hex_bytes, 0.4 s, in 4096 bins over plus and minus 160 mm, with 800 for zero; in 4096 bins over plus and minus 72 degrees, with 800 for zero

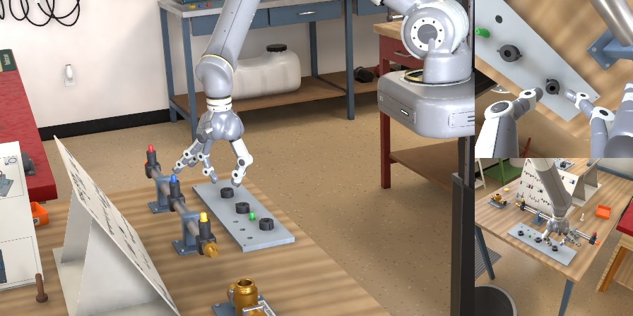R -79 669 1855, -1 100 0, -85 -1 53, 41, tips 0 -33 176, 30 124 157, 0 31 178, -30 122 160. Base. Camera 735, -2 32 95, 100 7 0

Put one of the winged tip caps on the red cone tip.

7FA7D78418097FD764BB8800800800800800800800800800800800800800800800
